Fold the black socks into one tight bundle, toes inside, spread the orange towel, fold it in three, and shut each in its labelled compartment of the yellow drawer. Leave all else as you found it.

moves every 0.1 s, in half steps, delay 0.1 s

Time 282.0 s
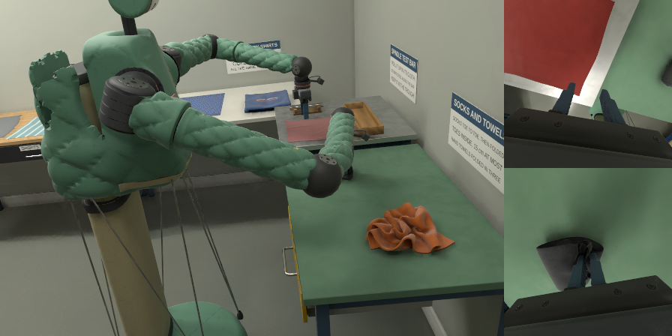C525 R567693625500600500509500400019e526632505 L541660706501600500508500400047e437583777

R499490478 L498496494
R501484466 L505498482
R504474452 L516500463
R507454438 L529502433e575514477
R511436430 L542504406
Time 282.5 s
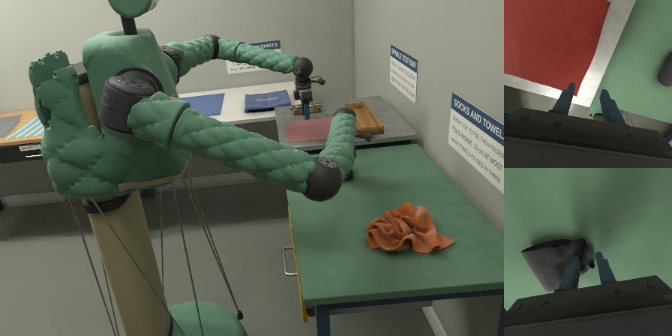C525 R568691619500600500509500400030e526631498 L541660704501600500509500400047e441584776

R527432425 L546506394500498500500
R543440424e504462458 L546508396
R557446420e504460460 L546506398
R564454417500496500505e500464460 L546504394
R564466411500484500500e496472460 L546506394
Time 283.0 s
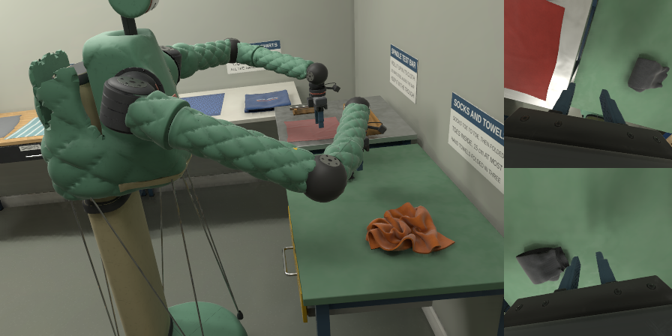C525 R575677601500600500509500400030e526621483 L553662680500600500510500400047e465589766

R562478407500472500508e494474460 L547506392
R558490402500462500500e492476460 L544506394
R558494400500456500504e492476462 L546506394
R556498400500454500500e491480466 L546506396
R558498400500452498504e491482470 L546506394
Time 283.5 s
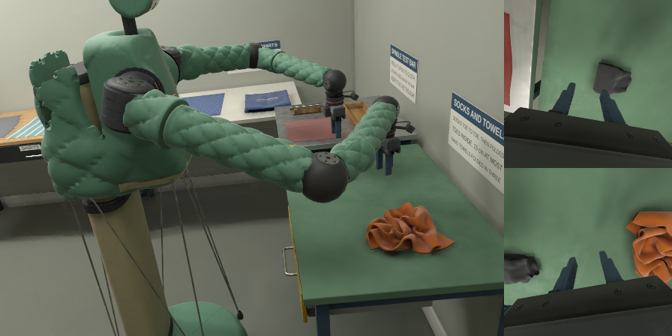C525 R593671575499600500534500406042e523613470 L567665651500600500510500400047e489595750

R558498400500452498500e491484474 L546504396
R556498400500452500503e493482478 L546506394
R556498398500452500500 L546508394
R556498402500454498504 L544506396500498500500e574516399
R558498398500454498500 L546506394e573514393
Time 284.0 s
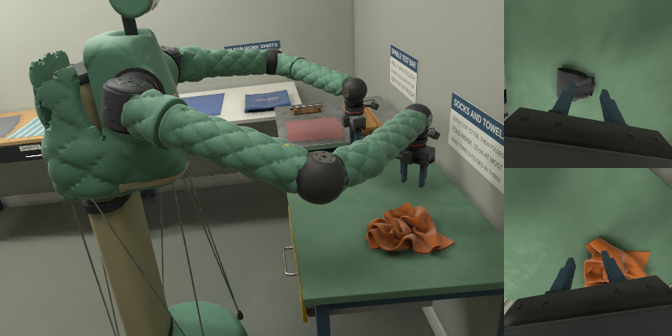C525 R607672552500600500567501426049e519608459 L578667626500600500510500400047e509599729

R556498400500454500500 L546504396500500498503e567516391
R552502402498456500500 L546506396500500498500e561518388
R546510408498460498500 L546504396e557516384
R531530419500472498500 L546506396e551518382
R513550432500486498503 L544508398e545516382
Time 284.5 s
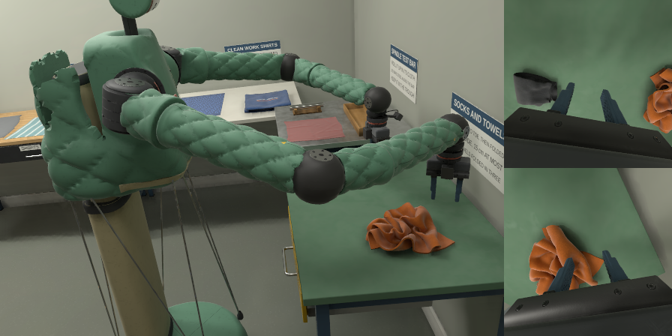C525 R622673527499600500591501459053e517604454 L591670599500600500510500401050e525602703

R502566440 L542510398e541514378
R498568446 L538514407
R498554458 L525534421
R497538472 L513554432
R499516488 L502568442
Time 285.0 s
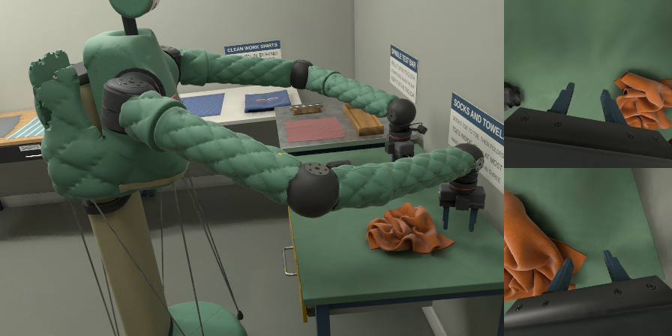C525 R626689508500600500595500468056e513610451 L603675571500600500510500401050e534605677

L498570448e503542420
L496558458e503534430
L497540468
L497522482
hold
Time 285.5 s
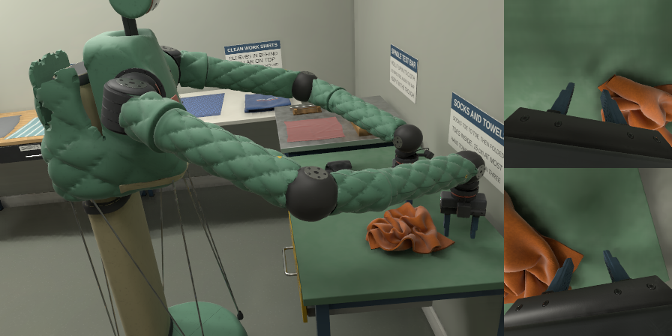C525 R626692507500600500595500467056e513611451 L604691558500600500510500401050e535613663

hold
hold
hold
R498496502
R498494504 L500496504
L500496506
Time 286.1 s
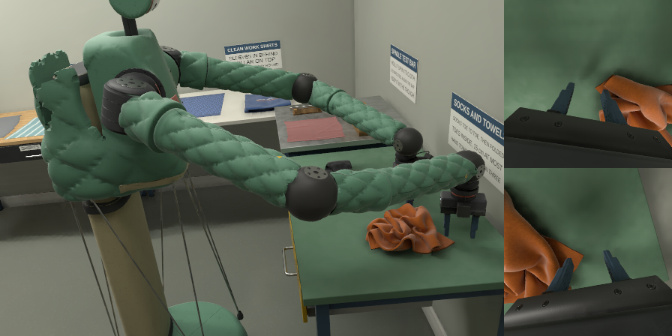C525 R626692507500600500595500467056e513611451 L604692557500600500510500401050e534613662

hold
hold
R498496502
R498498502 L498498502
R494512500 L496512494
R488526500500500502500 L497524486
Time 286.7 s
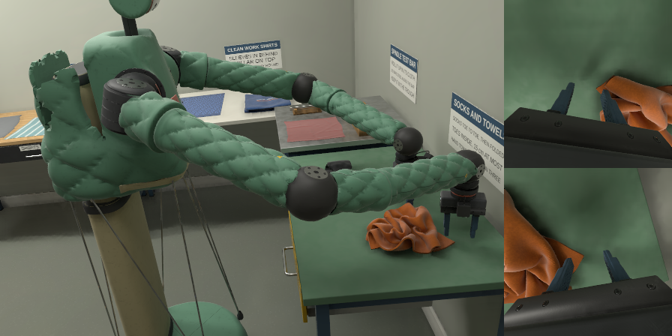C525 R626692507500600500595500467056e513611451 L604692558500600500510500401050e534613662

R478526501 L497524476
R474512507 L499512472
R474504509 L497506476
R480504509500500500491 L497506484500500500492
R486504507 L498506490
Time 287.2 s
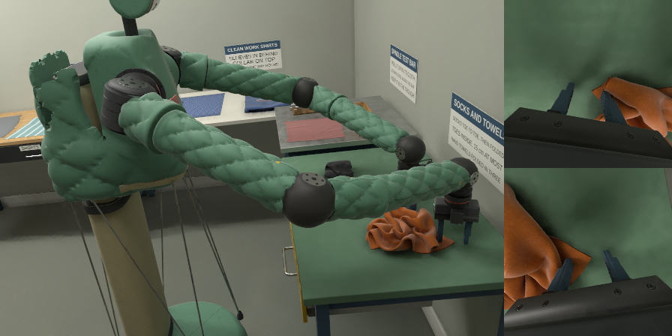C525 R622697507499600500595501468056e511614449 L604697552500600500510500401050e534616656

R490504506500500500475 L500506494500500500481
R490502506 L500502494
R486502505500500500490e507504512 L500502490500500500486
R482502507500500500490 L499502486
R480502505498500500490 L499502486502500500493
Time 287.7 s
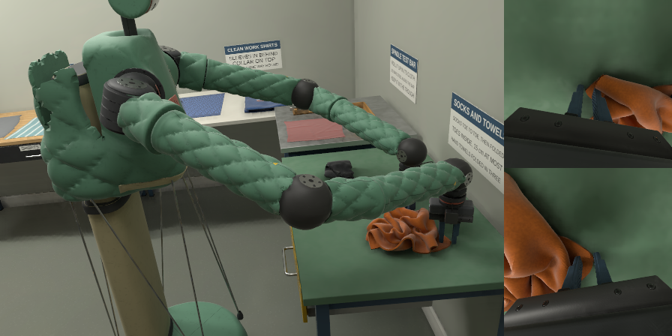C525 R618698509500600500595501467021e510614448 L604698549500600500510500401013e534617653

R480502507498500500490 L499502486502500500493
R480502507500500500494 L498502488
R484502507500500500495 L498502492500500500495
L498502494
R494502502
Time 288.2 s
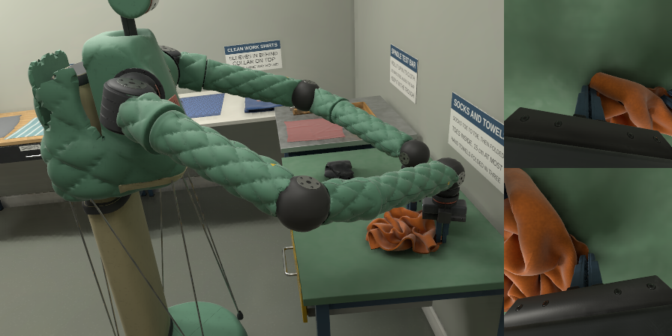C525 R615698510500600500595500467004e508614446 L605698546500600501511501401002e534617649

R494502502
hold
hold
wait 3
L498502506500500500514e499502484
L496500512500500500531
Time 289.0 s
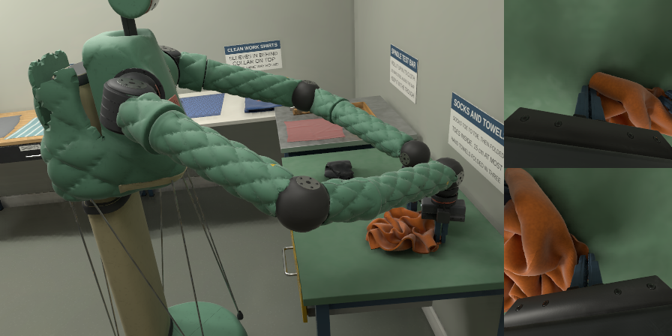C525 R614698510500600500595500467004e508614445 L605698545500600501511501401002e534617648

L495500518
L495498520500500500540
L495498520500500500520
L495496520500500500511
L495496520
